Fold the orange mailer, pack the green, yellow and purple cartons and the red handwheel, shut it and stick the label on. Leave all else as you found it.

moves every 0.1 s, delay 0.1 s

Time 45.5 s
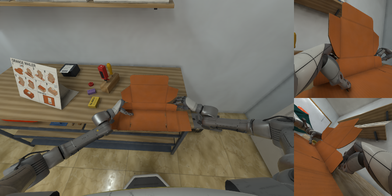C550 R552668374434564540445423533000t518544634i525555636m506554635r489555632e630599290 L478666368580555523486554417094t510502633i524396637m507387635r489387631e391628265 E497550

Rt500503499 Li500502500
Li500501500
Li500499499
Li500499500
hold
Li500501501
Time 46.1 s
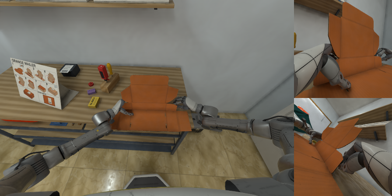C550 R553668374434564540445423533000t518544634i525555636m506554635r489555632e630599291 L478666368580555523486554417094t510502633i524397637m507387635r489387631e391628265 E497550

Li501499500
Li501498499
Li501498499
Li501496498
Li501494498
R500500499 Li501492497
R501498488e506496495 Li501492497
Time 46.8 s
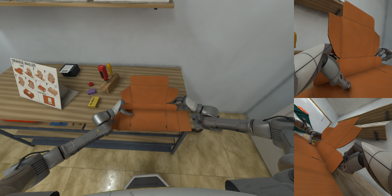C550 R552668374434564540445423533000t518544634i525555636m506554635r489555632e630599290 L478666368580555523487555417094t510502633i524395637m507387635r489387631e391629265 E497550

R502496473e515493484 Li501491497
R499496464e518495477 Lt499504500i501492497
R493496461e515498476 Li501492497
R483496466i500498499 L502507499
R473496474 Lt499506499i501494497
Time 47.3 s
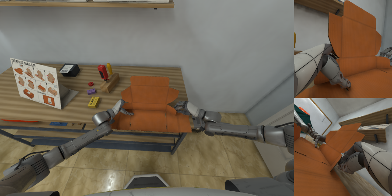C550 R552667361435564540445423533000t518544634i525555636m506554635r489555632e636597282 L478666368580555523486555417096t510500634i525389635m507387635r489387631e391629265 E497550

R466497483
R463498492
R461499500 Li500495498
R462499508
R465500515 Li500495498
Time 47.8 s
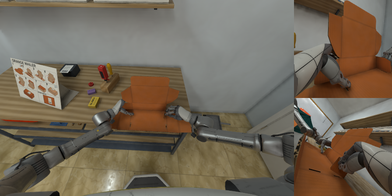C550 R534666353434564540445423533000t518545634i525555635m506554635r489555632e634605277 L478666368580555523486555417097t510500634i525387635m507387635r489387631e391629266 E497550

R469502522
R479502518e483508518 Li500497499
R491501508
Rt500503499i499497499
Rt500503499 Li500501500
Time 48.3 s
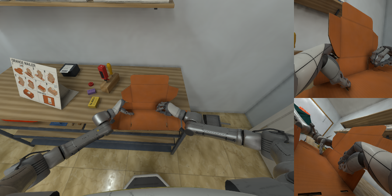C550 R522666361434564540445423533000t518545634i526555635m506554634r489554631e625611283 L479666368580555523486555417098t510499635i525384634m507387635r489387631e391629265 E497550

R506497490t500503499
R515493479t500503499 Li500502501
R523483474t500503499
R527472476t500503499 Li500502501
R527469475500498499500t500503499 Li500502501
